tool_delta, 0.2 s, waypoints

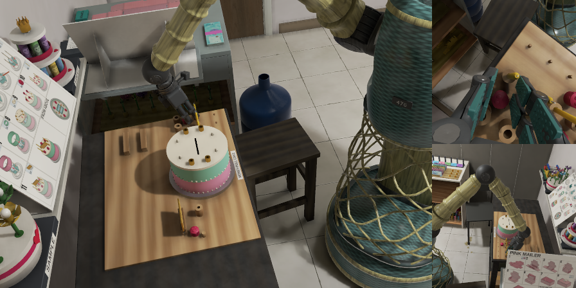R -212 1063 1264, 29 94 17, 49 0 -87, 31. Camera 1104, -8 69 72, 99 11 0

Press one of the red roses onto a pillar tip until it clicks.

R500500500500500500483
